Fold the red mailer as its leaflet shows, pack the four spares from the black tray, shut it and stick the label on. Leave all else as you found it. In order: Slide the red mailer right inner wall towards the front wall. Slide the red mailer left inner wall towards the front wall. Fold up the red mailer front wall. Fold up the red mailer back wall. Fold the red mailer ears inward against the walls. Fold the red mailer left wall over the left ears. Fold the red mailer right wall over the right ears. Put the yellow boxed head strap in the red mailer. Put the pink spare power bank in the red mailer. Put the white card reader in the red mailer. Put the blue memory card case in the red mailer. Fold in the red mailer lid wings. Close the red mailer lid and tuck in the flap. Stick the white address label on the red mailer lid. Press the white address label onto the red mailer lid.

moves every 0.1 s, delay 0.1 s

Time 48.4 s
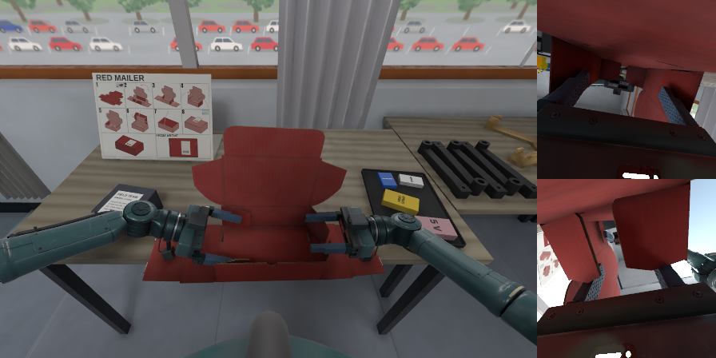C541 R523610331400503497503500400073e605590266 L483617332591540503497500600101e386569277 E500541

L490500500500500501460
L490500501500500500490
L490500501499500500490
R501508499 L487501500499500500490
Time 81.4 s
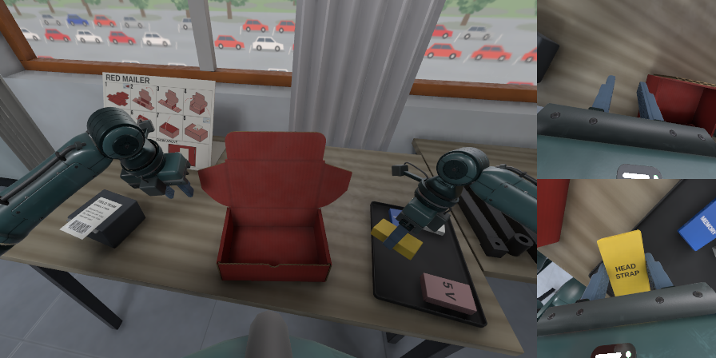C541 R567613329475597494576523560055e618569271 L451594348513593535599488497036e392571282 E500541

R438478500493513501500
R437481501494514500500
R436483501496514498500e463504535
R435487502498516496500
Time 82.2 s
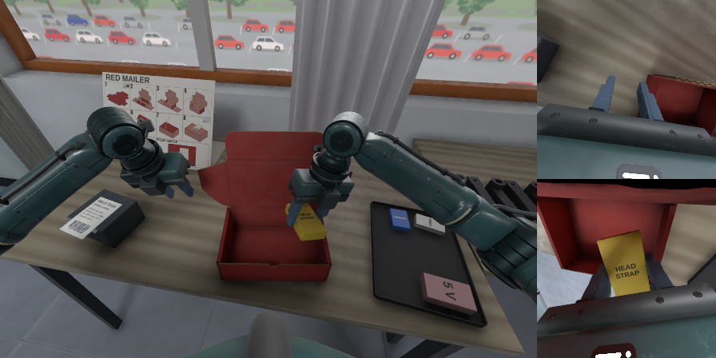C541 R517601331481598497596519521055e588572296 L451594348513593535599488497036e392571283 E500541

R440515503513518486500e439486520
R463511502509511491500e462489511
R488505501
R501501501501501500500
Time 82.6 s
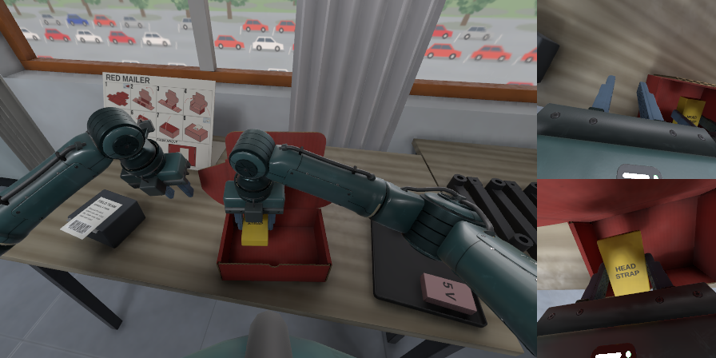C541 R494606333501599514600499498055e563568305 L451594348513593535599487497036e392571283 E500541

R501500500
hold
hold
hold
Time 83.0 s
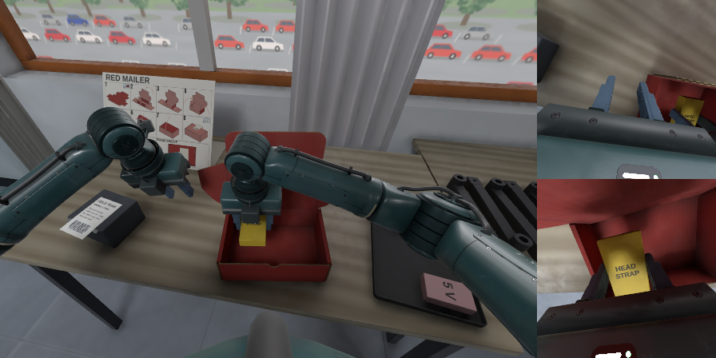C541 R494606333501599514600500498055e563568305 L451594348513593535599487497036e392571283 E500541

R501513502
R502527504
R503535503
R501534501
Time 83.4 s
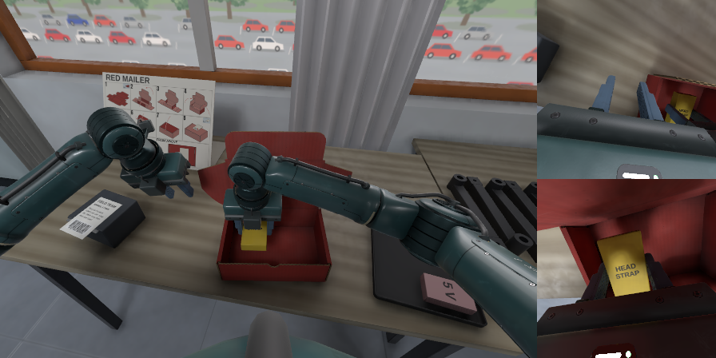C541 R494616334501599514600500498055e564572303 L451594348513593535599487497036e392571282 E500541

R500532500500501500500
R500528500
R500521500
R500515500
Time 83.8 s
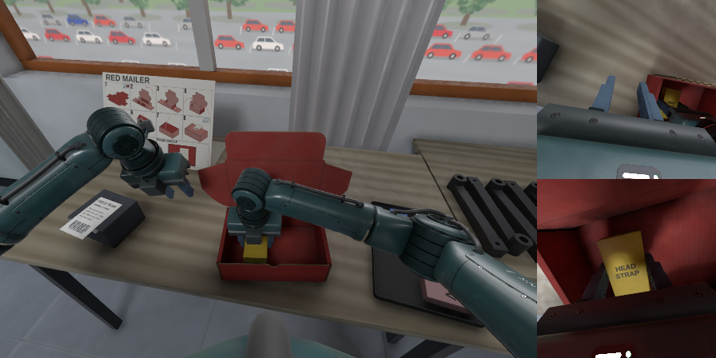C541 R494627334501599514600500497055e564576300 L451594348513593535599487497036e392571282 E500541

R500507500
R500502500
hold
hold
R500500500500500500515
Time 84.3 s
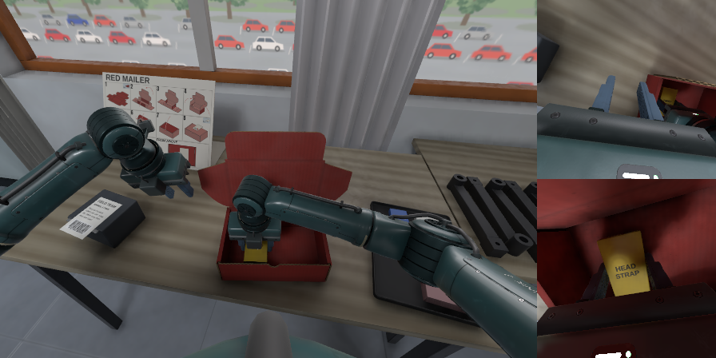C541 R494629334501599514600500497055e564578300 L451594348513593535599487497036e392571283 E500541

hold
hold
hold
R500485500e502492505
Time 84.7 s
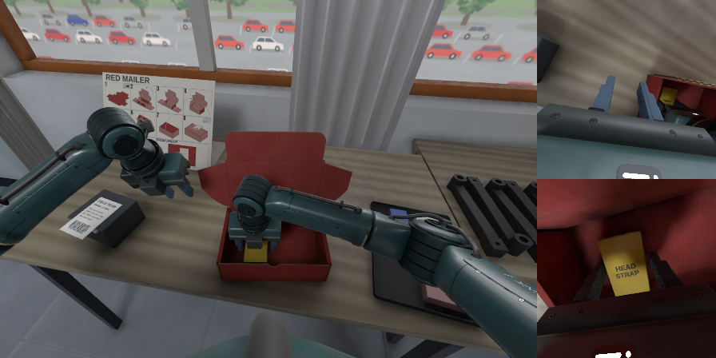C541 R494629334501599514600500497070e564578300 L451594348513593535599487497036e392571283 E500541

R500460500e502482510
R505446499500502502509e508480510
R513451496499506506500e519487504
R529466492498513508500
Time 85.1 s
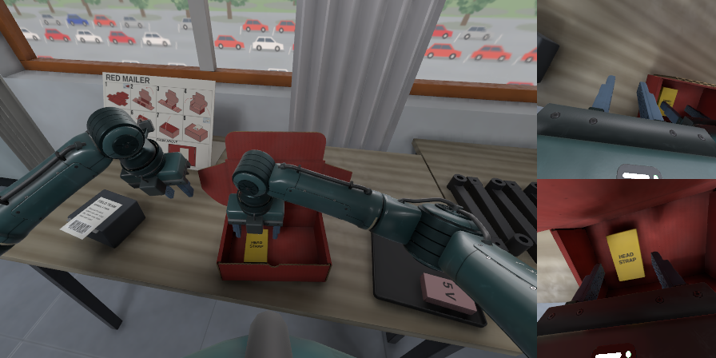C541 R497611333497599514600504493079e568571303 L451594348513593535599487497036e392571283 E500541

R548478488498519509500
R560488485497522508500
R565493483496524506500
R566496483495526504500
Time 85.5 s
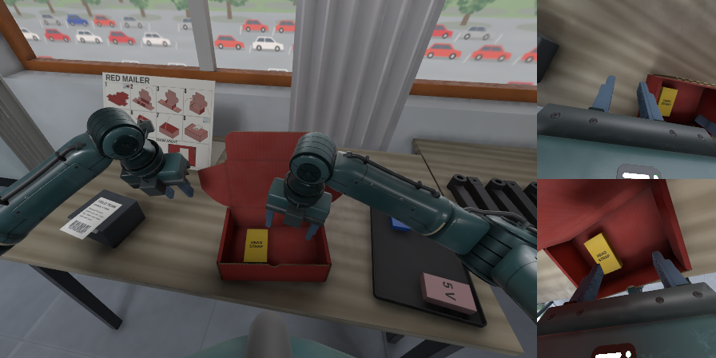C541 R519604327490599513592514463079e590574293 L451594348513593535599487497036e392571282 E500541

R567498483495528502500e554496464
R567501483494531501500e550492462
R566503483493535499500e546490460
R566507483493539498500
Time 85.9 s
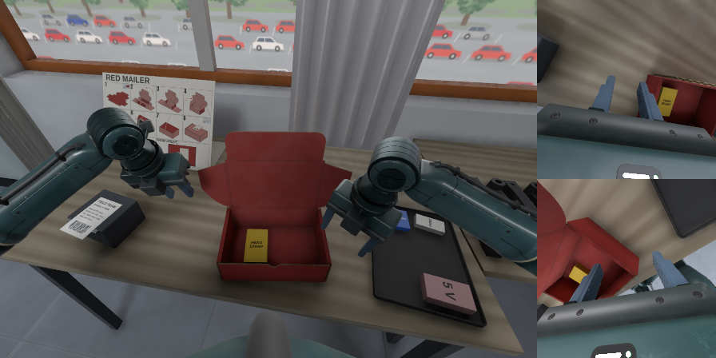C541 R547604320493599510566512426079e612572277 L451594348513593535599487497036e392571282 E500541

R566509483493542496500
R565511483493543494500
R564511483494544493500
R564509482496543492500
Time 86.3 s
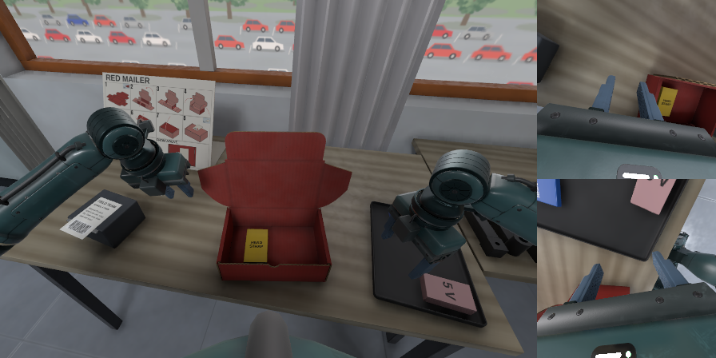C541 R574608312504600502510501401079e625565260 L451594348513593535599487497036e392571282 E500541

R566507481497541491500
R551504485498530493500
R525501493500514496500
R506500499
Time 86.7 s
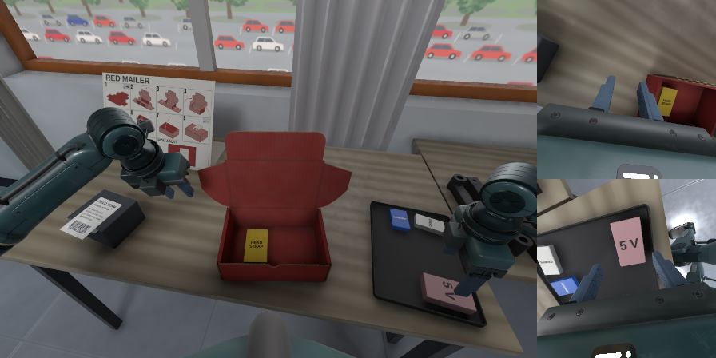C541 R594610306513599496468500405079e632555248 L451594348513593535599487497036e392571283 E500541

hold
hold
R500514498499500500497
R501526495
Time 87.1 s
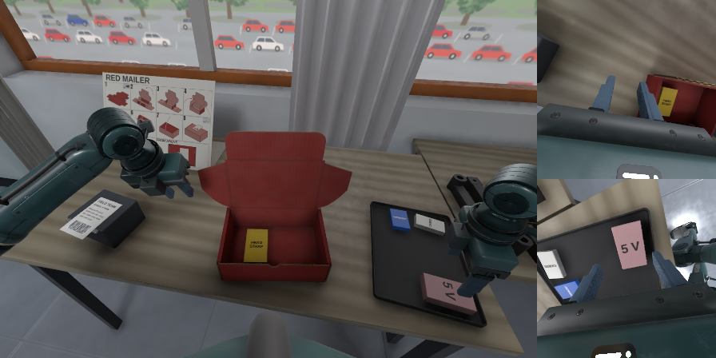C541 R595610306513599496468501405079e632555248 L451594348513593535599487497036e392571282 E500541

R502531495500500500497
R503526496
R502521498500500500497
R502518499
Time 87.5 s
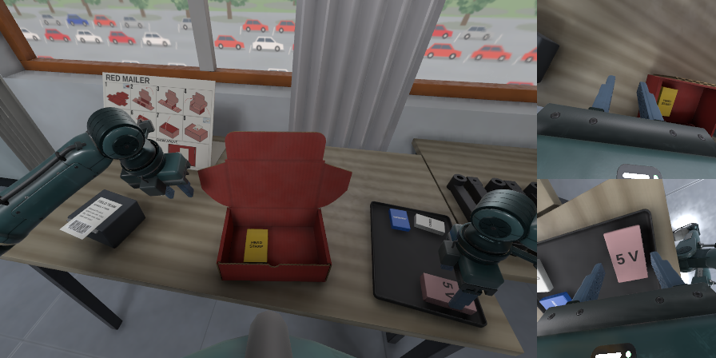C541 R596623304513599495468500405070e631557247 L451594348513593535599487497036e392571283 E500541

R502516499
R502515499
R501510499
hold
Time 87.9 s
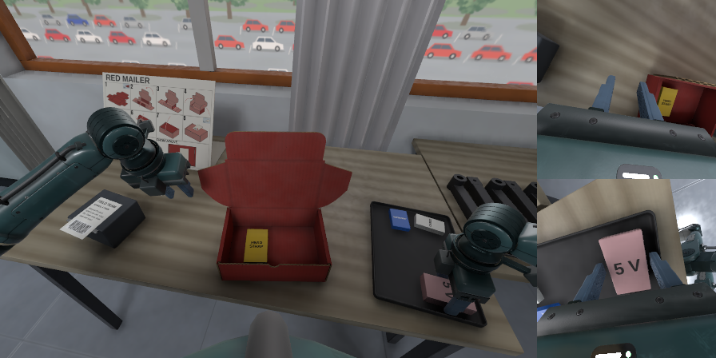C541 R596628304513599495468500405070e631559246 L451594348513593535599487497036e392571282 E500541

R500500500
R500499500500500500497
hold
R500500500500500500497
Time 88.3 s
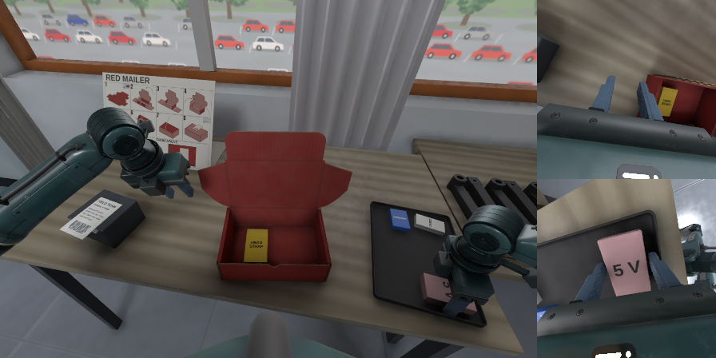C541 R596629304513599495468500405067e631559246 L451594348513593535599487497036e392571282 E500541

hold
R500500500500500500497
hold
R500500500500500500497
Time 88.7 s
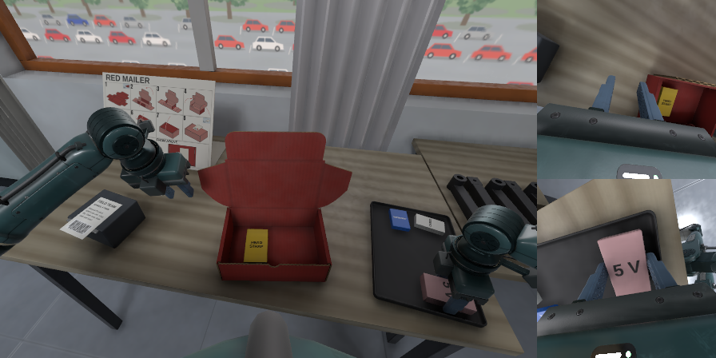C541 R596629304513599495468500405061e631559246 L451594348513593535599487497036e392571282 E500541

hold
R500500500500500500497
hold
R500500501500500500497
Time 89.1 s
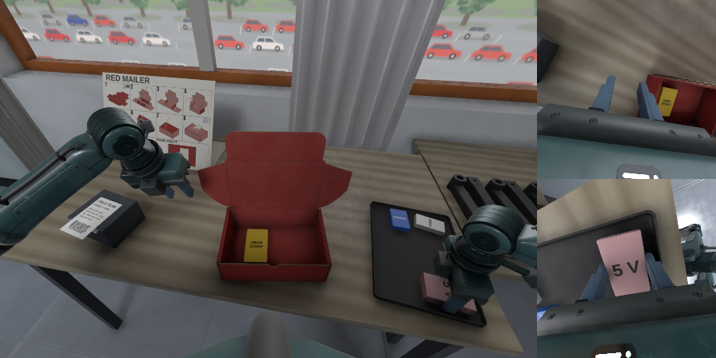C541 R596629304513599495468500405056e631559246 L451594348513593535599487497036e392571283 E500541

hold
hold
R500500500
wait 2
R498486501501498502500
R494472502502494505500
R478469507503485508500
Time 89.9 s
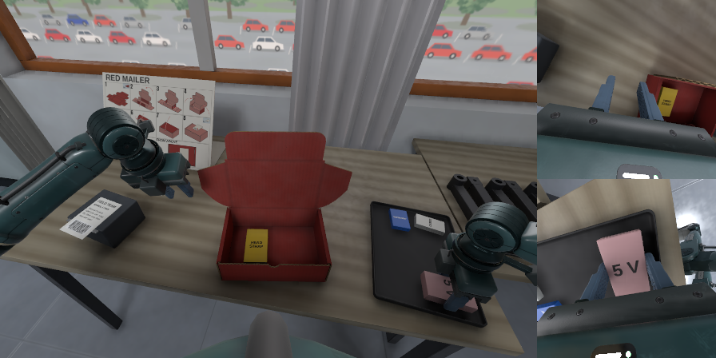C541 R595623304510599497471500404056e632556245 L451594348513593535599487497036e392571282 E500541

R461475511503476510500e497504511
R450479515504471509500e492516520
R446480517506469507500
R443482518506468505500
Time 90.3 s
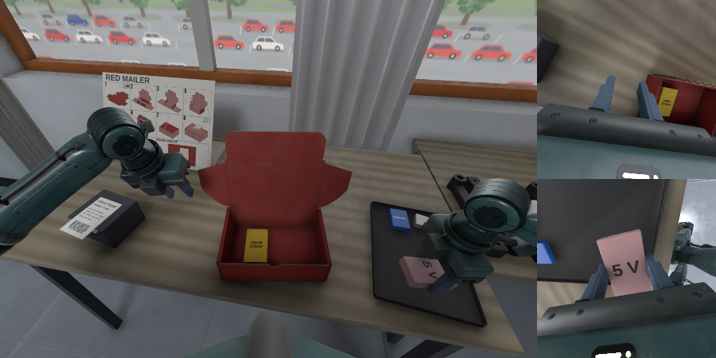C541 R579615309498600503504503400056e630558250 L451594348513593535599488497036e392571282 E500541

R443482519506468503500
R444483519507468501500
R444484520508467500500
R444486521507465498500
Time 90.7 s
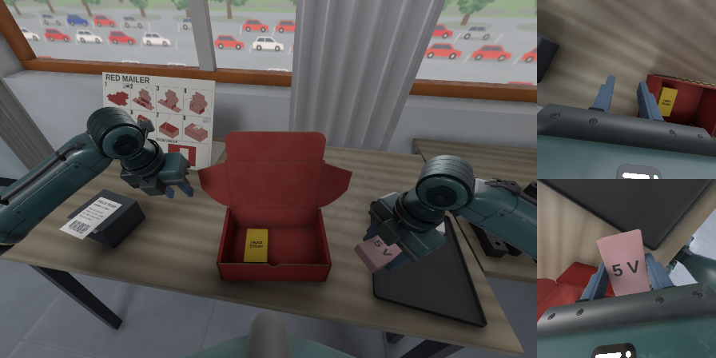C541 R553607319491599511555514418056e616572271 L451594348513593535599488497036e392571283 E500541

R444487521507464496500
R443491522506461494500
R445495522505459491500
R445502521503458488500
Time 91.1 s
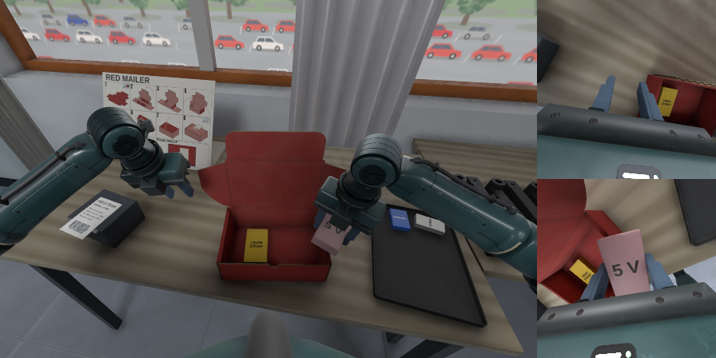C541 R529603328493599514591512461056e597573290 L451594348513593535599488497036e392571283 E500541

R449506519502461487500e448485536
R468505511501476491500
R489501504501492497500
hold
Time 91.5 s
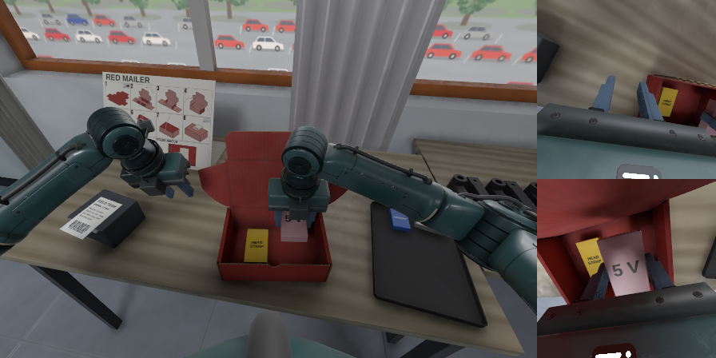C541 R515605334501599514600499497056e583569300 L451594348513593535599487497036e392571282 E500541

R501500500500500501500
hold
hold
R501514499
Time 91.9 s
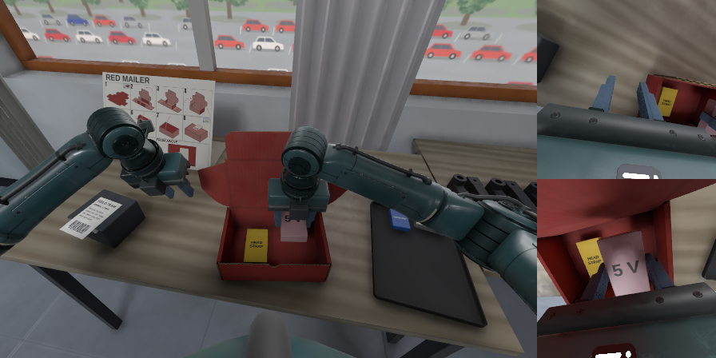C541 R515605334501599514600500497056e583569300 L451594348513593535599487497036e392571282 E500541

R501528500
R501536500
R501535500
R501533500
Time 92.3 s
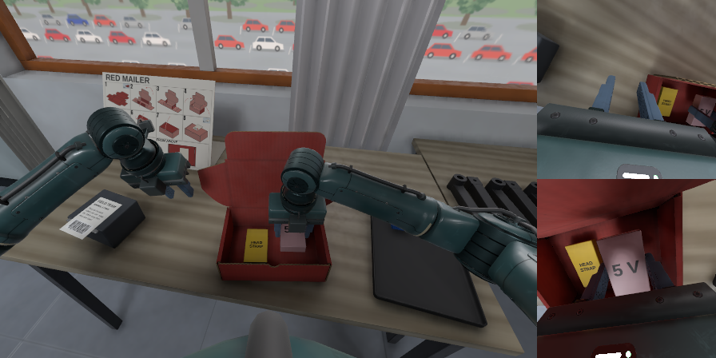C541 R516618333500599514600500497056e583574297 L451594348513593535599487497036e392571282 E500541

R501530500
R500522500
R499514499
R500507500
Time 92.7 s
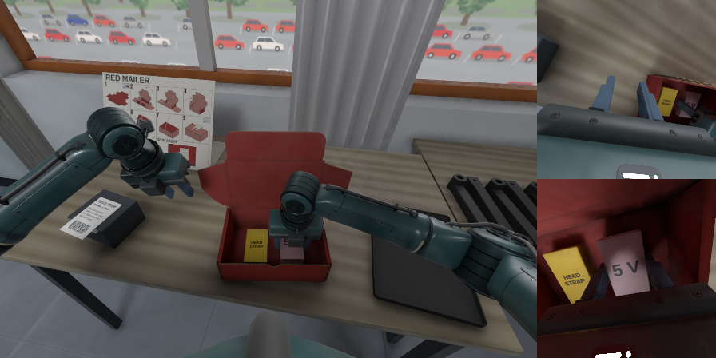C541 R516629333500599514600500497056e583578294 L451594348513593535599487497036e392571282 E500541

hold
hold
R500501500500500500515
hold
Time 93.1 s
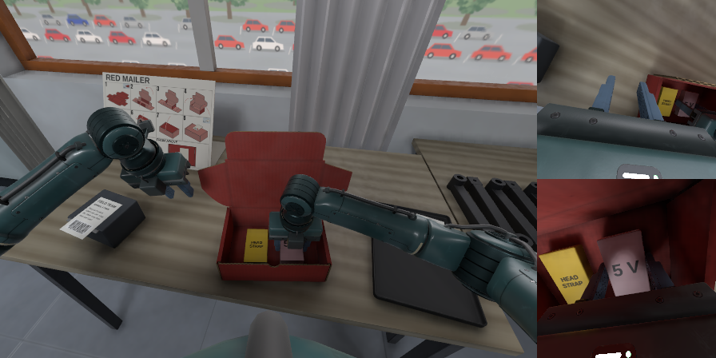C541 R516629333500599513600500497061e583579294 L451594348513593535599487497036e392571282 E500541

hold
hold
R500486500
R500461500
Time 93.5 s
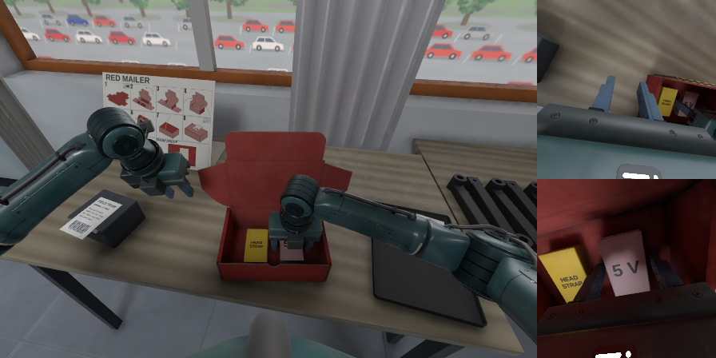C541 R516628333500599513600500497071e583578294 L451594348513593535599487497036e392571282 E500541

R502445500501503501500e504479511
R506449499501507503500e508480508
R518461499501513505500
R535473499501521506500
